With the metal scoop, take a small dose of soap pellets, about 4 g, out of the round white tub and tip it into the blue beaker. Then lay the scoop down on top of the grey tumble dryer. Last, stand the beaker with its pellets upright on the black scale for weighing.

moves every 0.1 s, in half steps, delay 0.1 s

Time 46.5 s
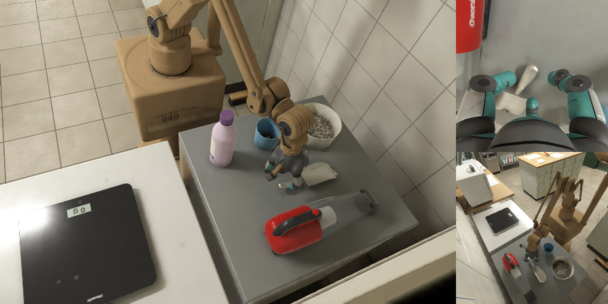C556 R565695361514598484467520592062t500458620i535520620m465520620e501588440

R482426545500526496500t500488500i511506500m489506500
R482448551499532494500t500488500i511506500m489506500
R485468552498536492500t500489500i511506500m489506500
R487478551498538492500t500489500i511506500m489507500
R488482553498538492500t500489500i511506500m489507500
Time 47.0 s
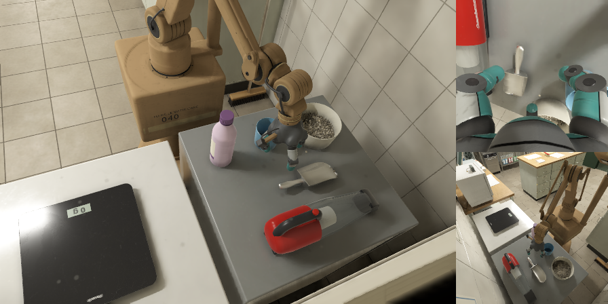C556 R560683374515596478496523597096t500441620i550529620m450529620e492579454

R488486553498538492500t500488499i511506499m489506499
R487490551498536492500m492505499
R487496551499536489500
R487500551499536489500t500498500
R486504554499536489500
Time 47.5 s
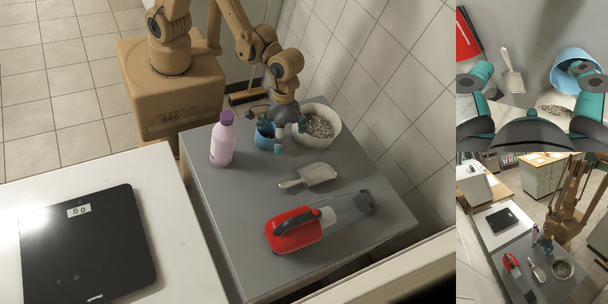C556 R558681386515595472528523593120t500429619i561535619m439535619e486575462

R487506551498536487500
R488508548498534487500
R488508544499532489500
R491508536500524491500
R493504523500516496500
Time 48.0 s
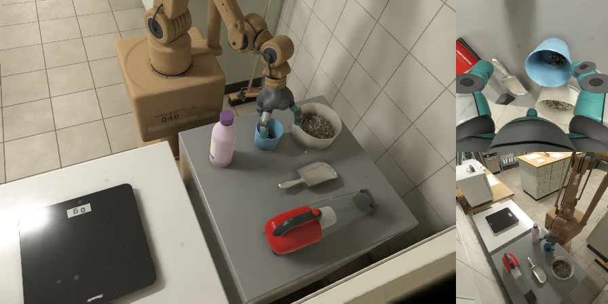C556 R554683399515593466558520579121t500429619i561535619m438536619e481572470

R497502512501508497500
hold
hold
hold
R503516501
R503536501
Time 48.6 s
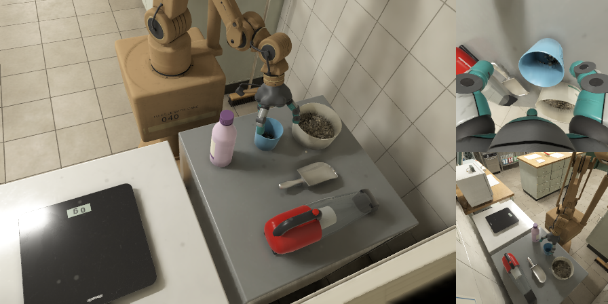C556 R554683401515593466561519577121t500429619i561535619m438536619e481572470

R504548503500498500500
R504550503
R501548502
R500544500
R500536500
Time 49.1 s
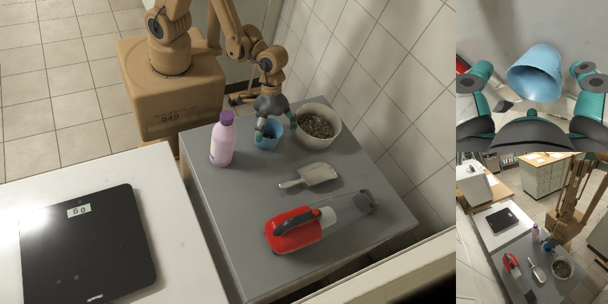C556 R555696401515593466561519577121t500429619i561535619m438536619e491576463

R500530500
R500518500
hold
hold
Rt500502500i498499500m502499500
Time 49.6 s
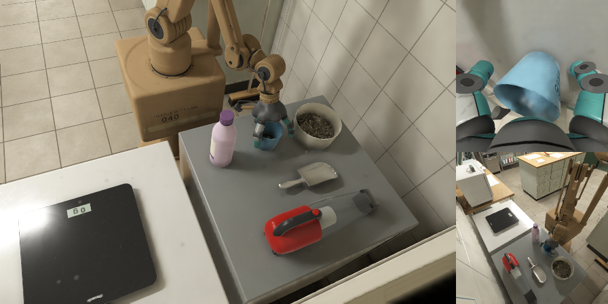C556 R555701401515593466561519577121t500429619i561535619m438536619e494577460

Rt500506500i495497500m505497500
Rt500509500i492495500m508495500
Rt500510500i490494500m509495500
Rt500511500i490494500m510494500
Rt500511500i489494500m510494500
Rt500512500i489494500m511494500
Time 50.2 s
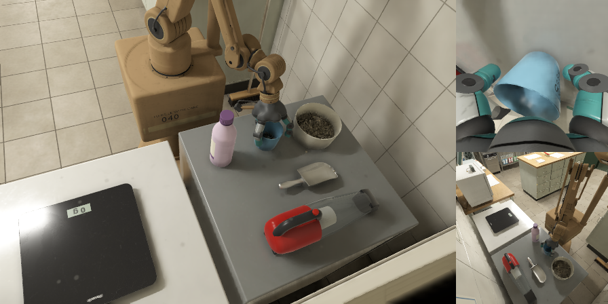C556 R555701401515593466561519577095t500442620i550529619m449529619e494577460

Rt500512500i489494500m511494500
Rt500503500i495497500m505497500
Rt500502499i495497499m505497499
Rt500506498i490494498m510494498
Rt500510498i486492497m514492497
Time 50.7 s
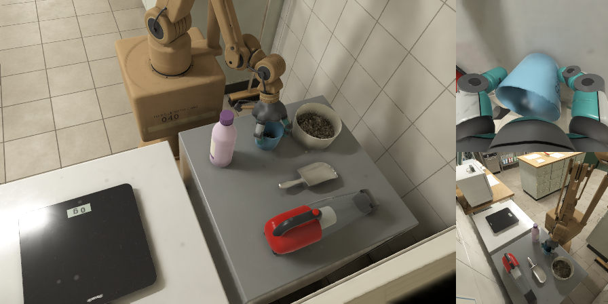C556 R555701401515593466561519577083t500448619i545526620m455526619e494577460

hold
hold
hold
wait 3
R498480501
R500456500
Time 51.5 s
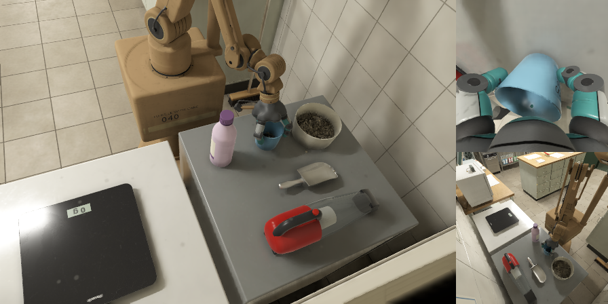C556 R555700401515593466561519577081t500449619i544525619m456526619e493577461

R499430498
R501416488
R505414464500504500500
R510422437500506500500
R513434418498508501500
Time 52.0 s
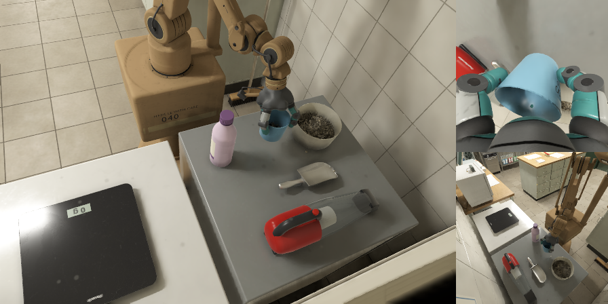C556 R556680394514593466562518576081t500450619i544525619m456526619e482573469

R512440410497508499500
R510444406499510498500
R502446403499512498500
R482454404498514501500
R462462407498516501500
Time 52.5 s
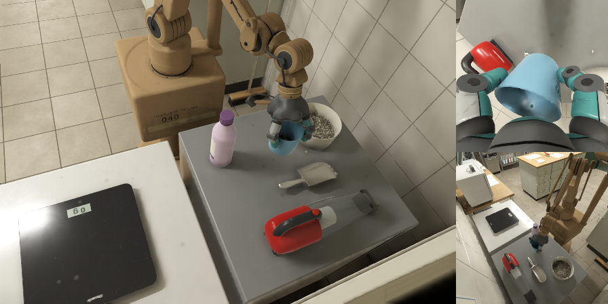C556 R556666370511593465569518570081t500450619i544525619m456526619e484574462

R440476418497518499500
R425488428497520499500
R413500440498520501500
R406506448500520500500
R402510454500520500500
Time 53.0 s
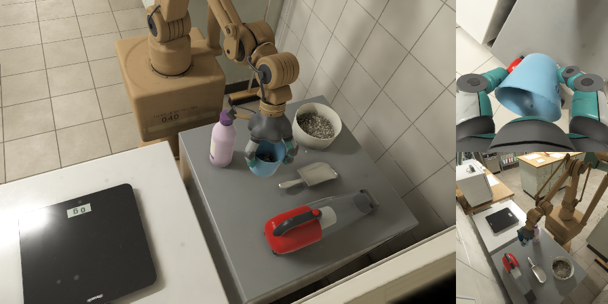C556 R536663352505593463580518557081t500450619i544525619m456526619e482575457

R400512455498520501500
R400512455498520501500
R400512455500522500500
R400512455500522500500
R402512454501520502500m513494498
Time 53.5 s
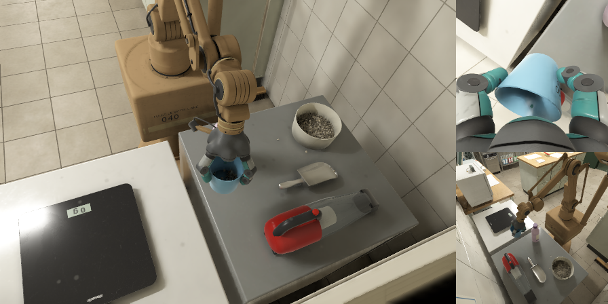C556 R510666340498593463590518541081t500450619i544525619m456526619e477576453

R403510456499520503500m513494498
R403510456499520503500i486493497m513494498
R403512456500520500500m513494497
R402512454500520500500m513494497
R402512454498520501500m513494497
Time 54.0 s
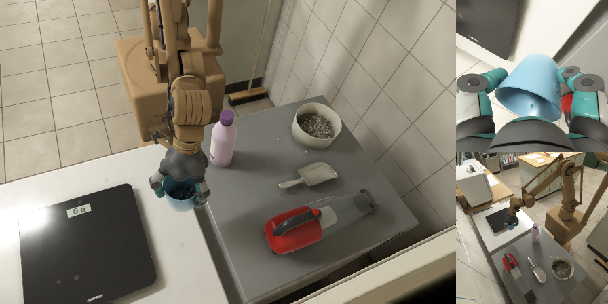C556 R485670328492593464595518524081t500450619i544525619m456526619e473579445

R400510455499520503500m513494498
R403510456501520502500m513494498
R402510454500520500500m513494498
R402510454498520501500m513494497
R403512456498520501500m513494497
